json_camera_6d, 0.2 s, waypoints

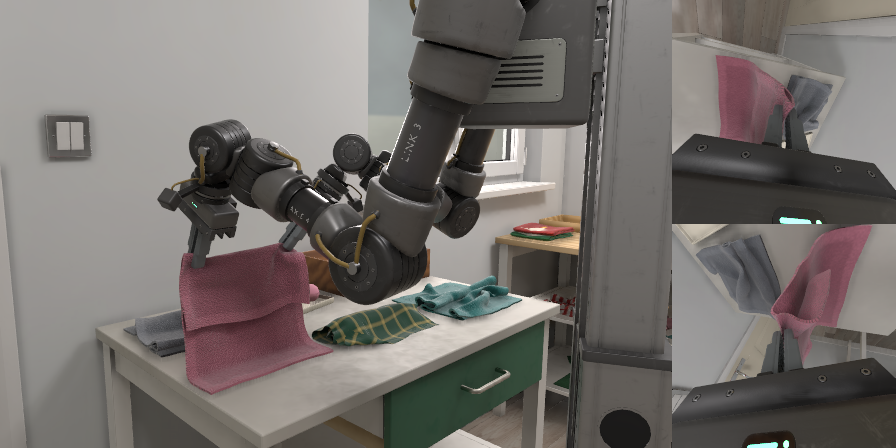R -92 34 1083, -60 80 7, 63 53 -57, 4. L -235 57 947, -29 85 44, -63 -52 57, 6. Base. Camera 410, 0 -99 -15
{"right": {"position": [-0.092, 0.034, 1.083], "rotation": [0.495, 0.298, 0.816, 0.628, 0.526, -0.573], "gripper": 0.004}, "left": {"position": [-0.235, 0.057, 0.947], "rotation": [-0.718, 0.111, -0.687, -0.631, -0.521, 0.575], "gripper": 0.006}, "base": [0.000, 0.000, 0.000]}

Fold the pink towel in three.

{"right": {"position": [-0.106, 0.052, 1.100], "rotation": [0.558, 0.253, 0.790, 0.643, 0.470, -0.605], "gripper": 0.000}, "left": {"position": [-0.249, 0.074, 0.964], "rotation": [-0.718, 0.111, -0.687, -0.649, -0.464, 0.603], "gripper": 0.007}, "base": [0.000, 0.000, 0.000]}
